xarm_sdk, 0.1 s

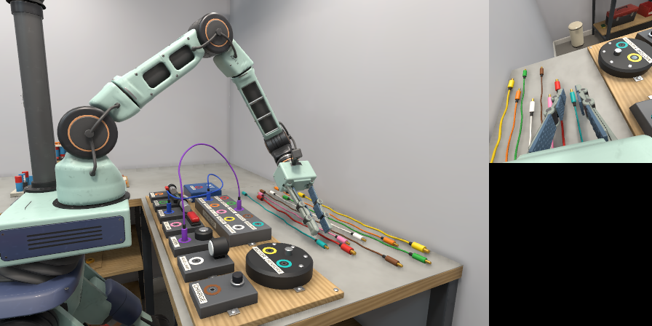R 528 -149 39, -1 -77 -64, -100 1 -1, 26. Base. Camera 86 -691 309, 40 90 -17, 92 -40 1
arm.set_servo_cartesian([527.6, -149.3, 39.3, -179.5, -50.0, -91.2])
arm.set_gripper_position(159)
base.move(0.0, 0.0, 0.0)

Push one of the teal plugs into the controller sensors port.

arm.set_servo_cartesian([526.8, -148.7, 33.3, -180.1, -49.7, -90.7])
arm.set_gripper_position(122)
